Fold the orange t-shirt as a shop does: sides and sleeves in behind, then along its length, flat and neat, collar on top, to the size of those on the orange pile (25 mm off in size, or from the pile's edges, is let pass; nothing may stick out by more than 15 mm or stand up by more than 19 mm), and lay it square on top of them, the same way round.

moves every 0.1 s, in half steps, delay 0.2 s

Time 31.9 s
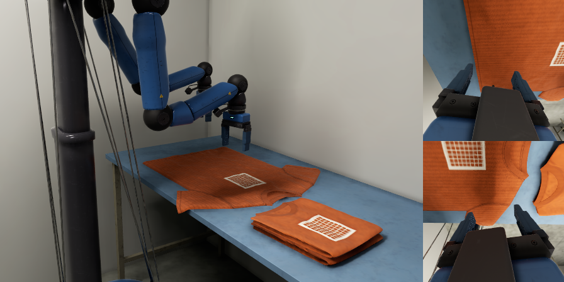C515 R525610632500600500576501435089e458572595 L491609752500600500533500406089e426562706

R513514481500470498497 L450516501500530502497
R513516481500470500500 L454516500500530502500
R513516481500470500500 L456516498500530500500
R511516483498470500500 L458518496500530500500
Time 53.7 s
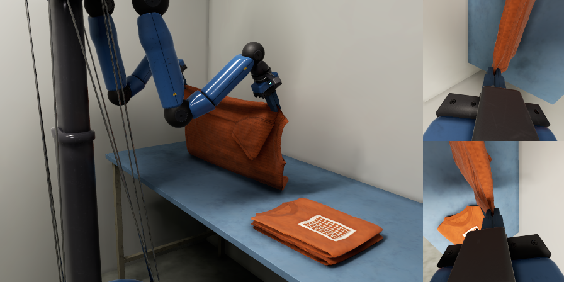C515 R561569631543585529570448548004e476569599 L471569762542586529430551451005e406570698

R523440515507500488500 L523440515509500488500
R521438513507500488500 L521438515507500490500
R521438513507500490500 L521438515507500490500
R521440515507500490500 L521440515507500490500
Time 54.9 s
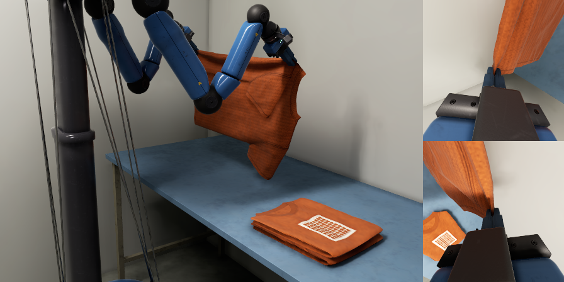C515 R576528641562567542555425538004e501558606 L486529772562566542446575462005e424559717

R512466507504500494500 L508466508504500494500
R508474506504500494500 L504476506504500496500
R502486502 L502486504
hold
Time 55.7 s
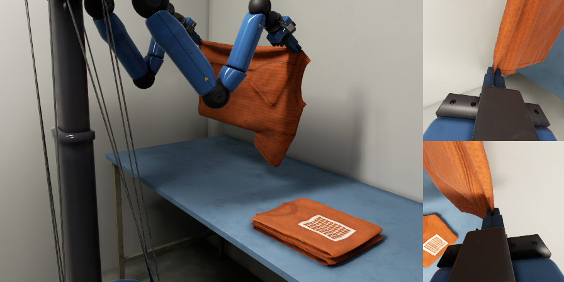C515 R578520643565562544550421535004e505555607 L488520774565562545449579465005e427556721

hold
hold
hold
hold
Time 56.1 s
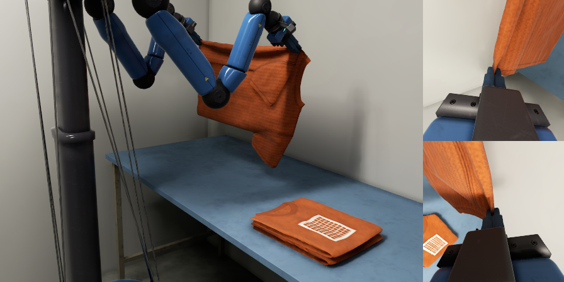C515 R579520643565562544551421535004e505555607 L489520774565562545449579465005e427556721

hold
hold
hold
hold
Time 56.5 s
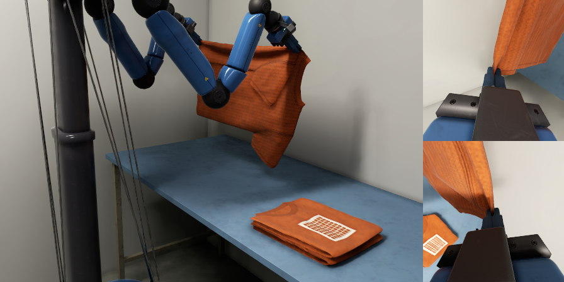C515 R579520643565562544551421535004e505555607 L488520774565562545449579465005e427556721

hold
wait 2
B498500500
B492500500
L498498498 B484500500
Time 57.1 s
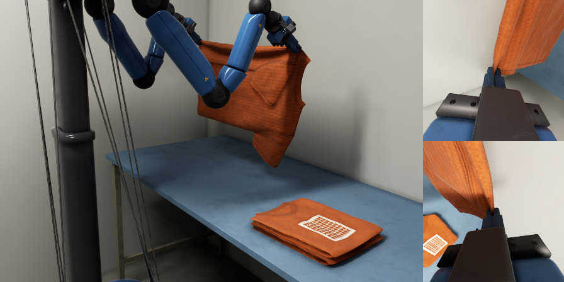C515 R579520643565562544551421535004e505555607 L488520774565562545449579465005e427556721

B474500500
B465500500
B457500500
B451500500
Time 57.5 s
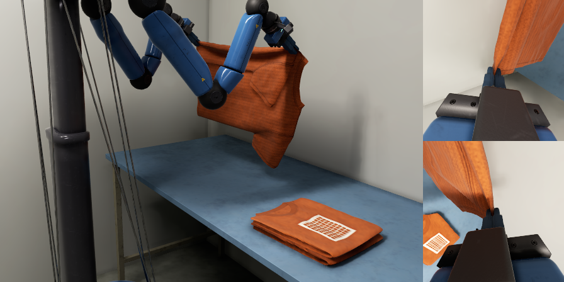C515 R573521639565562544551422535004e496555601 L483521770564562544449578465005e418556715

B445500500
B441500500
B437500500
B435500500
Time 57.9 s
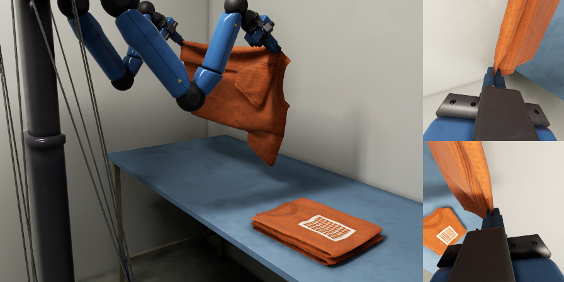C515 R553520625565562544551421535004e476555587 L463520756565562545449579465005e398556701

B433500500
B433500500
B434500499
B437500499
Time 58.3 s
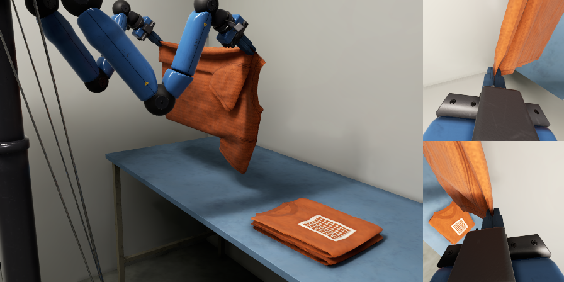C515 R528520608565562544551421535004e452555570 L438520739565562545449579465005e374556684

B441500500
B446500500
B452500500
B458500500
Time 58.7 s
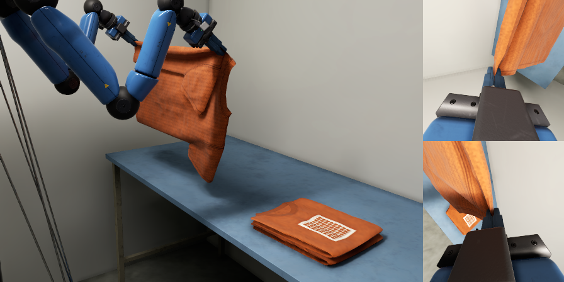C515 R505520592565561544550421535004e429555555 L415520723565562545449579465005e352556669

B466500500
B474500500
B483500500
B492500500
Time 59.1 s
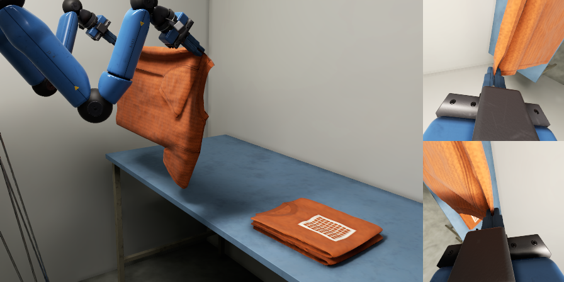C515 R490520582566561544550421535004e416555546 L400520713565562545449579465005e339556660

hold
hold
hold
hold
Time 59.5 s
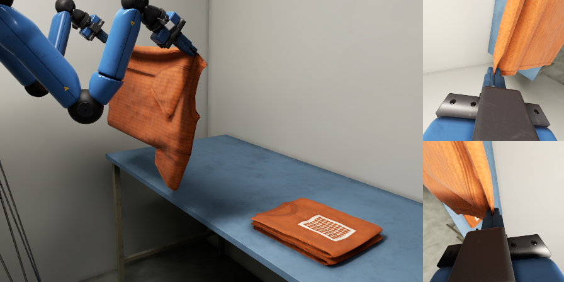C515 R488520580565561544550421535004e415555545 L398520711565562545449579465005e337556659

hold
B500500500
hold
hold
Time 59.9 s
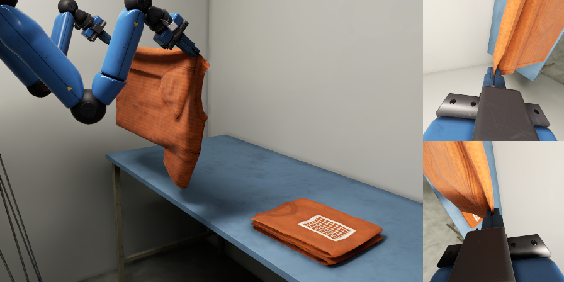C515 R489520581565562544551421535004e415555545 L399520711565562545449579465005e337556659

hold
hold
hold
hold
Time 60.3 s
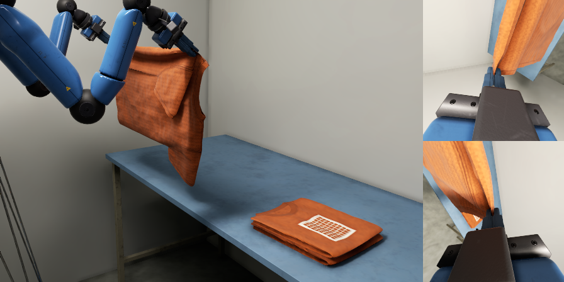C515 R489520581565562544551421535004e415555545 L399520712565562545449579465005e337556659

hold
hold
hold
hold
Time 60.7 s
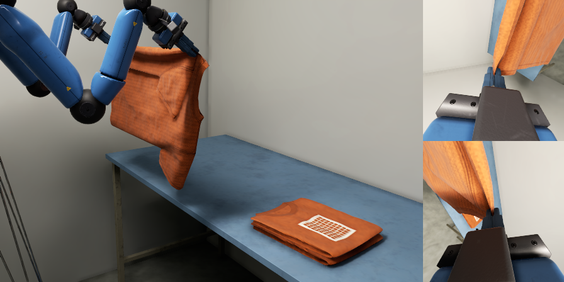C515 R488520580565561544551421535004e415555545 L399520711565562545449579465005e337556659

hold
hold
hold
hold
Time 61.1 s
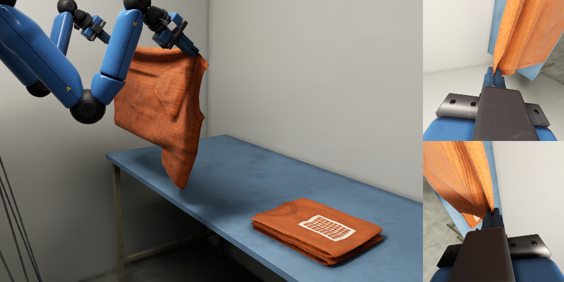C515 R489520581565562544551421535004e415555545 L399520712565562545449579465005e337556659

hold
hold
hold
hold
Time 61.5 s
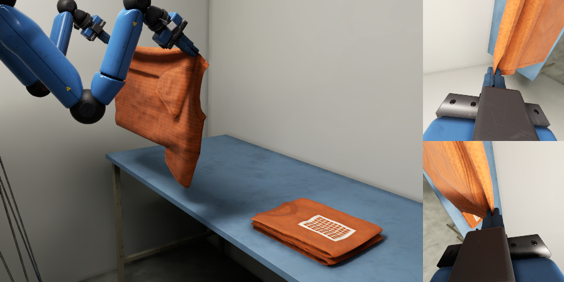C515 R488520580565562544551421535004e415555545 L399520711565562545449579465005e337556659

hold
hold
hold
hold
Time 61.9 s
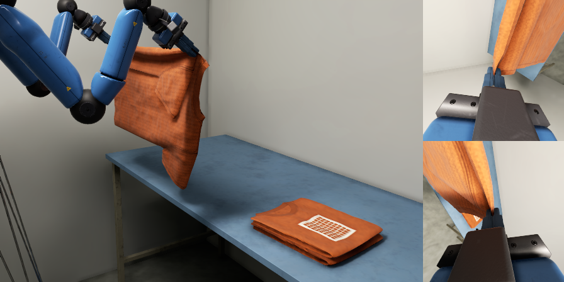C515 R489520581565562544551421535004e415555545 L399520711565562545449579465005e337556659

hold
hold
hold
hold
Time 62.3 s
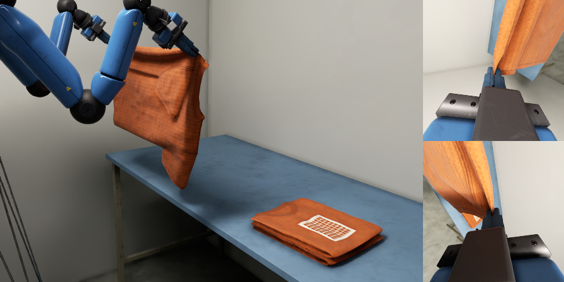C515 R489520581565562544551421535004e415555545 L399520711565562545449579465005e337556659

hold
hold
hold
R496506498500500500500 L496506498
R494514496498500502500 L494514496500500502500
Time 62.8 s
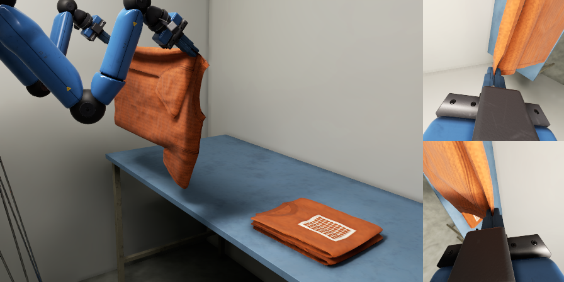C515 R489520581565562544551421535004e415555545 L399520711565562545449579465005e337556659

R492522492 L490522493498500502500
R488528491498500502500 L488526491498500502500
R483534489498500504500 L485534489498500504500
R483542487498500506500 L483540489496500504500
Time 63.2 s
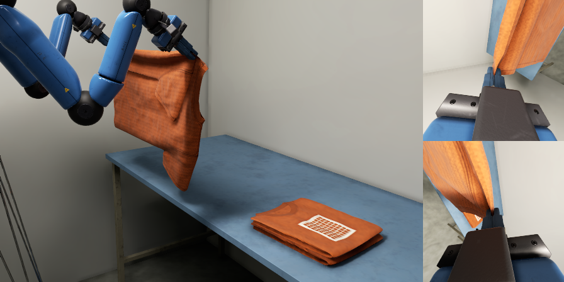C515 R487524580564563543552422536004e411558544 L397524710564563544448578464005e334558656

R483544487496500504500 L481544489496500504500
R481542489496500504500 L481544489498500504500
R481542489498500504500 L481544487498500504500
R483544487498500504500 L481542487496500504500
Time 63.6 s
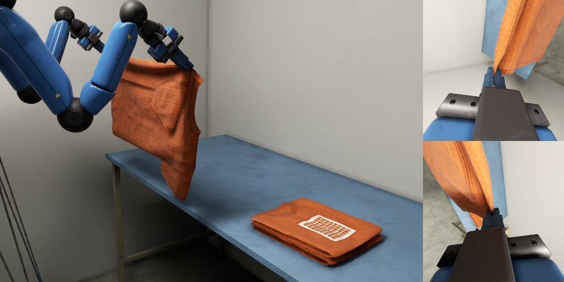C515 R484534577562566542554425538004e404562541 L394534708562566542445575463005e329563650

R483544487496500506500 L481542487496500504500
R483542487496500506500 L483542489498500504500
R485538489 L486538491498500504500
R486532491498500502500 L488532491496500504500
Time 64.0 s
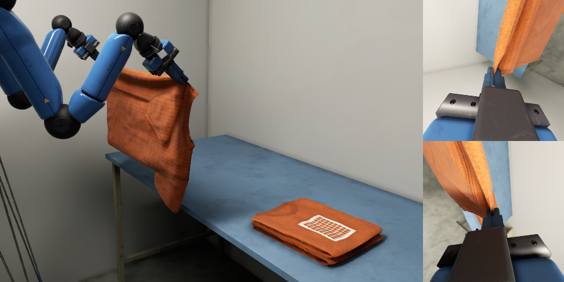C515 R480543574559570541557428539004e396566539 L390543705560569541443572461005e323567643

R490522493498500502500 L490522493
R494516496498500502500 L492516496500498502500
R496510498 L496508498
hold
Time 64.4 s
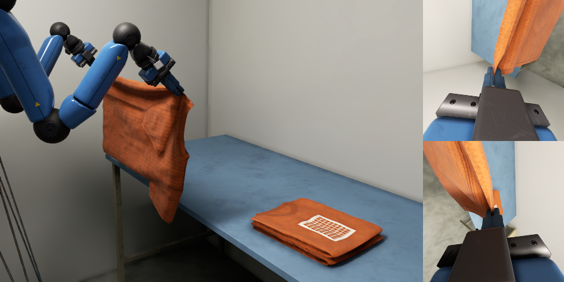C515 R477550573558571540559430540004e391568537 L387550703558571540441570460005e319568639

hold
hold
hold
L498498500
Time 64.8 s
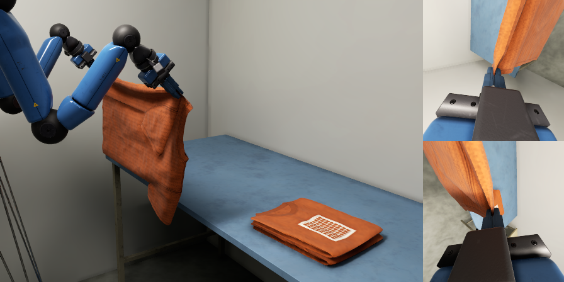C515 R477551573557572540559430541004e391568537 L387551703557571540441570459005e319568639

R500496498
hold
hold
hold
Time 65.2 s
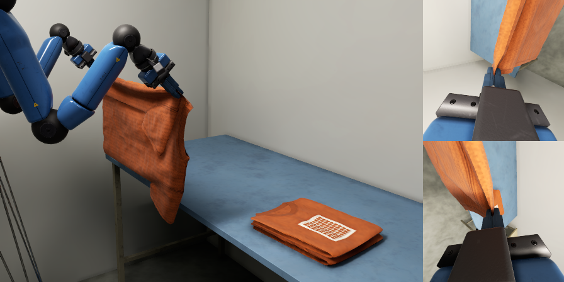C515 R477550572558572540559430541004e391568537 L387551703557571540441570459005e319568639

hold
R498500500
R498508500e500508500 L498506500e502508504
R500518500e502520500 L498518500e502518504
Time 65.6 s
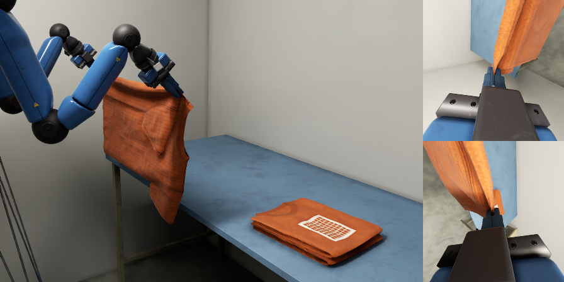C515 R477550572557572540559430541004e391568537 L387551703557571540441570459005e319568639

R500528500e502530500 L500528500e502530502
R500536500e502536500 L500538500e500536502
R500546500e498542500 L500546500e498542498
R500554498e492544498 L500554500e494544494
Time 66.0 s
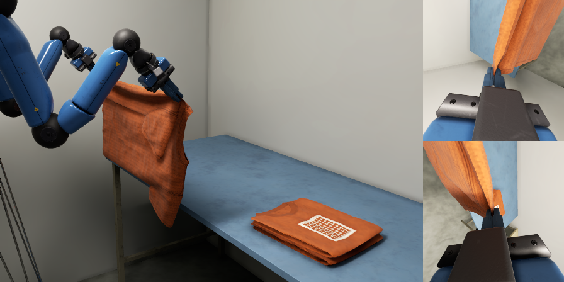C515 R477556573557572540559430541004e391574537 L387556703557571540441570459005e319575639

R500546498e496542498 L500548500500500500500e498542498
R500538498e502540500 L498538500e500540502
R500538500e502540500 L498536500e500540502
R500540500e500540500 L500540500e500540500
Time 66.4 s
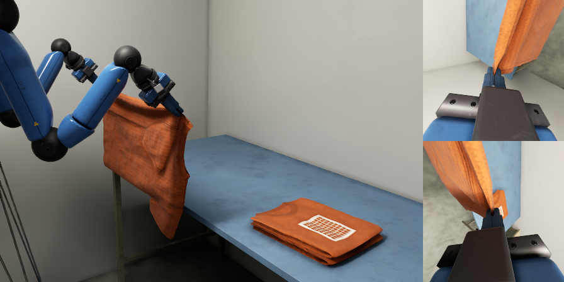C515 R477567572557572540559430541004e390584537 L387567703557572540441570459005e318584638

R498540500e500540500 L500540500e500540500
R498540500e500540500 L498540500e500540500
R500538498e502540500 L498538500e500540502
R500538498e502540500 L498538500e502540502
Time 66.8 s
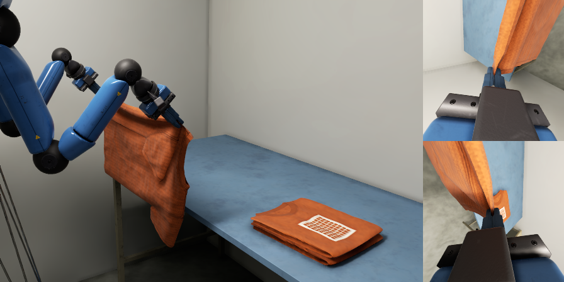C515 R477576573557572540559430541004e390593537 L387576703557572540441570459005e318594638

R500540500e500540500 L500540500e500540500
R500540500e500540500 L500540500e500540500
R500538500e502540500 L500538500e500540502
R498538498e502540500 L498538498e502540502
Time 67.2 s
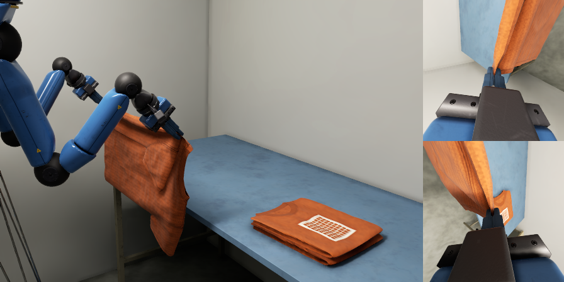C515 R477585573557572540559430541004e390602537 L387585703557572540441570459005e318603638

R498538498e502540500 L498538498e500540502
R500540500e502540500 L500540500e500540502
R500538500e504540502 L500538500e502540502
R500530500e508538502 L500532500e506538508
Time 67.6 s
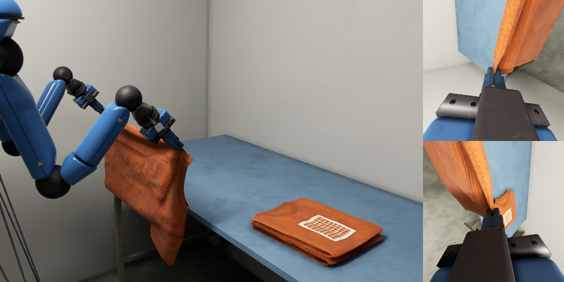C515 R477594572557572540559430541004e390611537 L387594703557572540441570459005e318612638

R500520500e510530501 L500520500e506530508
R500510500e506514502 L500510500e502514506
L498502500
hold
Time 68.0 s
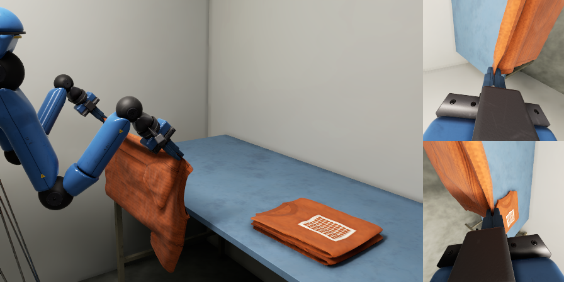C515 R477600573557572540559430541004e391618537 L387600703557572540441570459005e320618640

hold
hold
hold
hold
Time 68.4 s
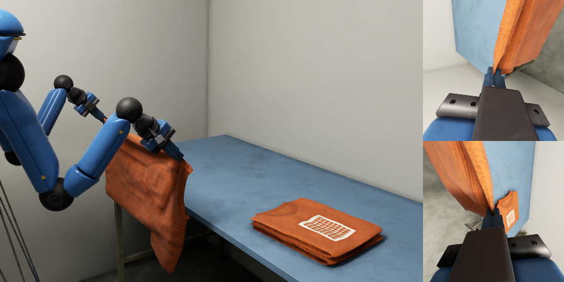C515 R477600573558572540559430541004e391618537 L387600703557572540441570459005e319618640

hold
hold
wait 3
R500504498 L500504500
R500516498e500516500 L500516500e500516500
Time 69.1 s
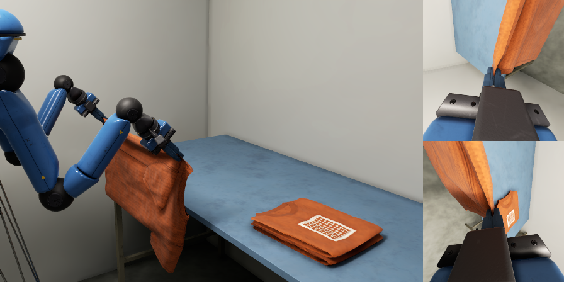C515 R477600573557572540559430541004e391618537 L387600703557572540441570459005e319618640

R500532500e502534500 L498532500e502534502
R500542500e500544500 L500544500e500544500
R500546500e496544500 L500546500e498544498
R500546500e496542498 L500546500e498542498
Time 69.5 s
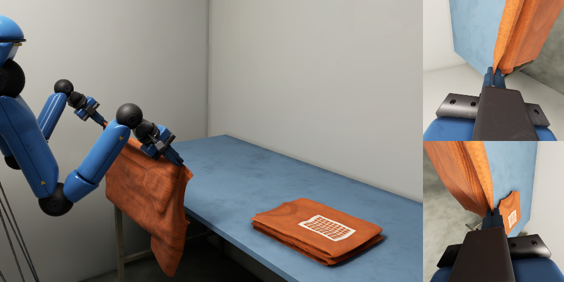C515 R477607572557572540559430541004e391624537 L387607703557572540441570459005e319625639

R500538500e502540500 L498536500e502540502
R500522498e508530502 L498522500e504530508
hold
hold
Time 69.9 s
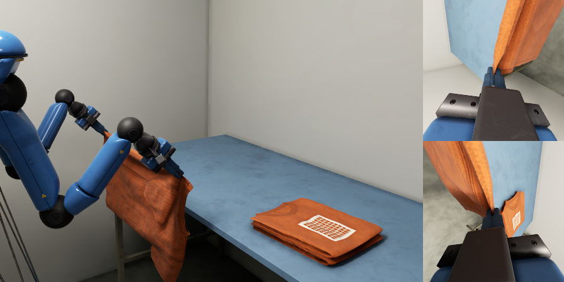C515 R477615572558572540559430541004e391633537 L387615703557572540441570459005e319633639

hold
hold
R498500500
L500500500
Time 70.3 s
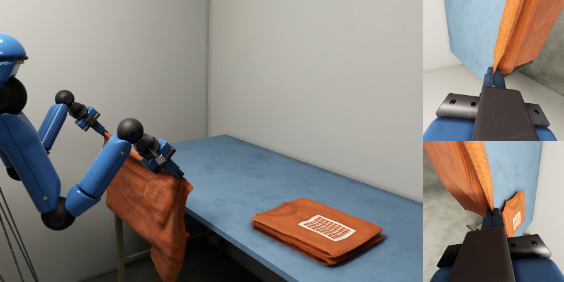C515 R477615572558572540559430541004e391633537 L387615703557572540441570459005e319633640

hold
B502500500
B505500500
B508500500
B511500500
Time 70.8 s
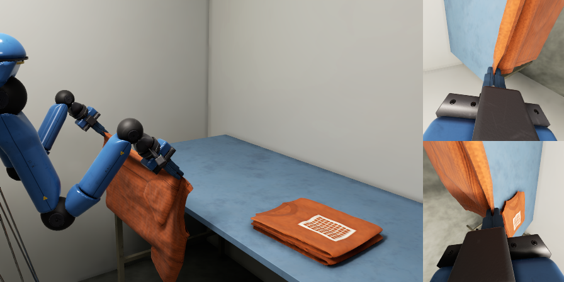C515 R477615573558571540559430541004e392633538 L387615704557571540441570459005e320633640

B514500500
B518500500
B520500500
B523500500
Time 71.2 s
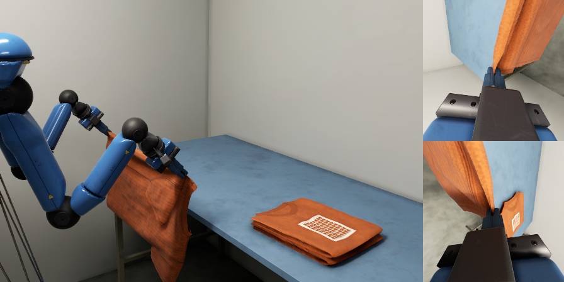C515 R482615576558572540559430541004e397633541 L392615707557572540441570459005e325633644

B525500500
B527500500
B529500500
B532500500
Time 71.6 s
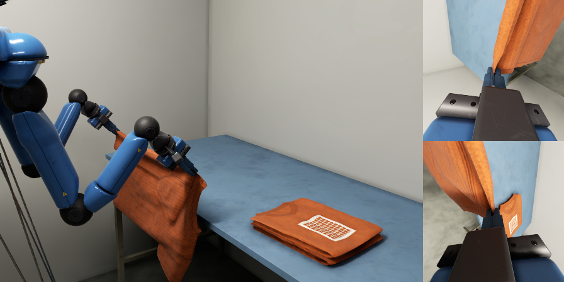C515 R490615582558572540559430541004e406633547 L401615713557572540441570459005e334633650

B534500500
B535500500
B537500500
B538500501
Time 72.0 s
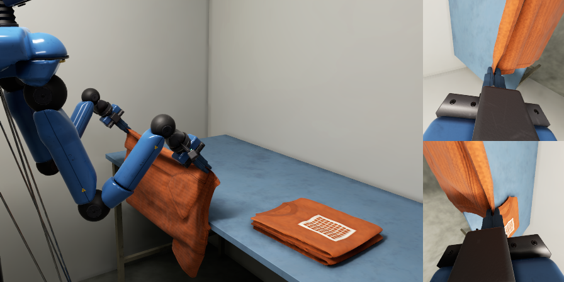C515 R502615590557572540559430541004e418633556 L413615721557572540441570459005e347633658

B539500501
B539500500
B540500500
B540500500
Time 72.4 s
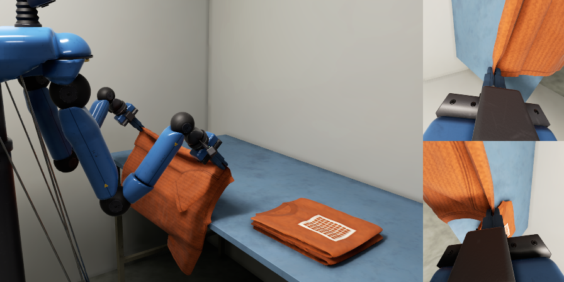C515 R517615600557572540559430541004e433633566 L426615731557572540441570459005e361633668

B541500500
B540500500
B539500500
B538500500
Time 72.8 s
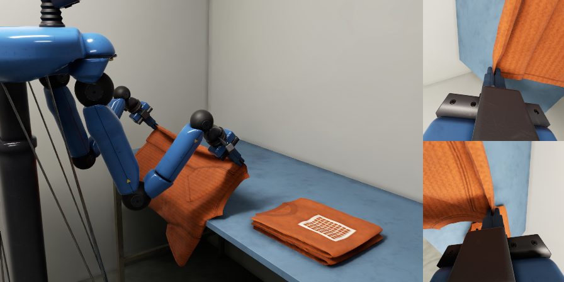C515 R531615610557572540559430541004e448633576 L441615741557572540441570459005e376633678

B538500500
B537500500
B535500500
B533500500
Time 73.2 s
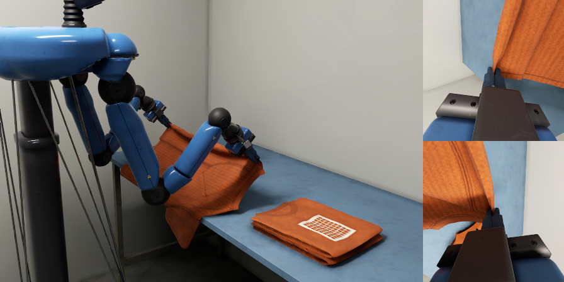C515 R546615620557572540559430541004e462633586 L456615751557572540441570459005e390633688

B531500500
B529500500
B527500500
B525500501
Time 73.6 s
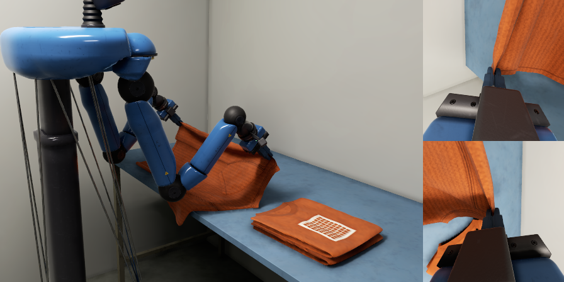C515 R558616629557572540559430541004e473633594 L468616759557572540441570459005e401633696

B522500501
B519500500
B517500499
B514500500
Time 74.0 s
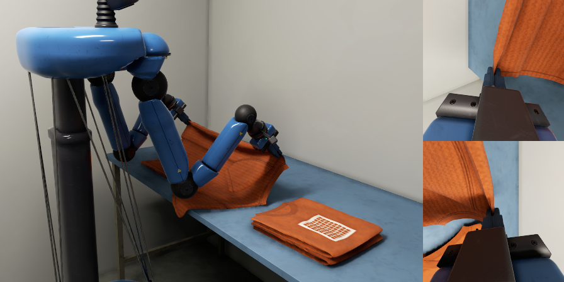C515 R567616635557572540559430541004e481633600 L476616766557572540441570459005e409633702

B511500500
B507500500
B504500500
hold
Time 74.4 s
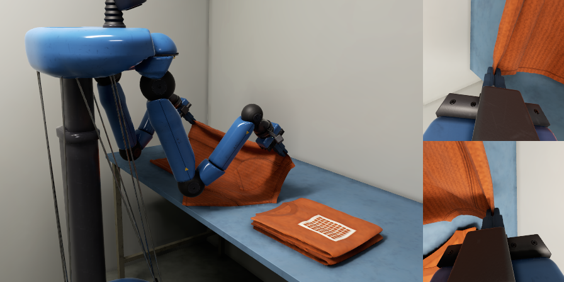C515 R571616638557572540559430541004e486633603 L481616769557572540441570459005e414633705

hold
hold
hold
hold
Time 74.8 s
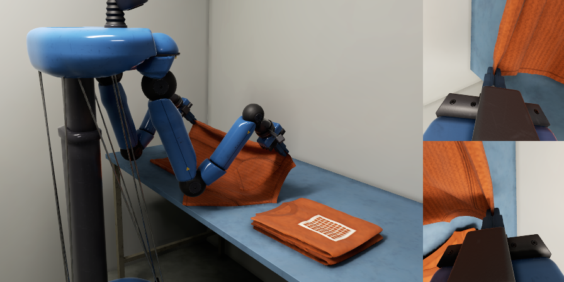C515 R572615638557572540559430541004e486633603 L481615769557572540441570459005e414633705

hold
hold
hold
R504502502498500502500 L504502502498500502500
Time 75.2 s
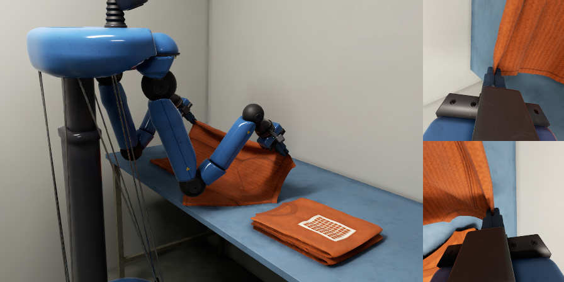C515 R572615638557572540559430541004e486633603 L482616769557572540441570459005e414633705

R508506506496500506500 L508506506496500506500
R515510511494500508500 L515510511494500508500
R521514513493500510500 L521514515493500510500
R523520515489500515500 L523520515491500514500
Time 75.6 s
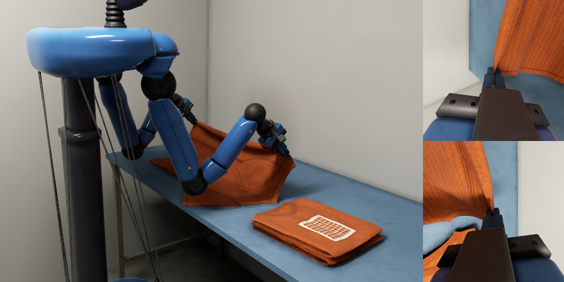C515 R573617640555575538561434543004e489632604 L483617770555575538439566457005e417632707

R525522517489500517500 L525522517489500517500
R525524517489502517500 L525524519489500517500
R525526517489502517500 L525524517489500517500
R525526517489500517500 L525526517489502517500
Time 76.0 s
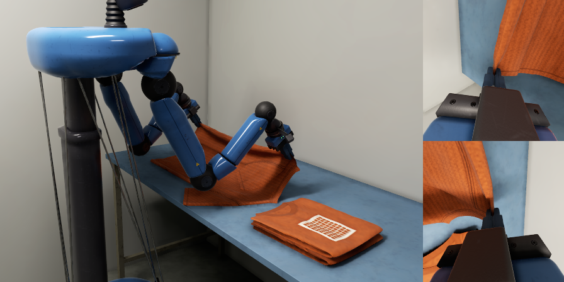C515 R579622643545584531569445547004e497628608 L489622774545584531431555452005e424629714

R525526515489500517500 L523528517489500517500
R523528515489500515500 L523528517489500517500
R523528515489500515500 L523528515489500517500
R521528515487500517500 L523528515489500517500
